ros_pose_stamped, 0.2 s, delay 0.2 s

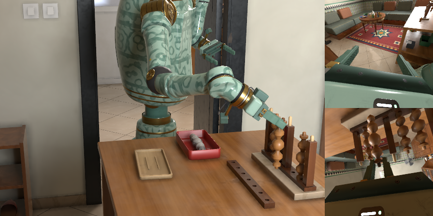R 515 -629 190, 79 22 -57, -27 96 0, 22. L 238 429 168, 79 -53 -31, -61 -73 -30, 110. Base. Camera 502 -2012 633, -22 93 -29, 97 23 0
right_pose: {position: {x: 0.5146, y: -0.6293, z: 0.1899}, orientation: {x: -0.121, y: 0.878, z: 0.063, w: 0.458}}
right_gripper: {position: 0.0217}
left_pose: {position: {x: 0.2384, y: 0.4290, z: 0.1682}, orientation: {x: 0.727, y: -0.356, z: 0.583, w: 0.078}}
left_gripper: {position: 0.1100}
base: {forward: 0.0000, left: 0.0000, turn_left: 0.000}

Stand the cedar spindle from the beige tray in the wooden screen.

right_pose: {position: {x: 0.5358, y: -0.6215, z: 0.1866}, orientation: {x: -0.123, y: 0.880, z: 0.059, w: 0.455}}
right_gripper: {position: 0.0003}
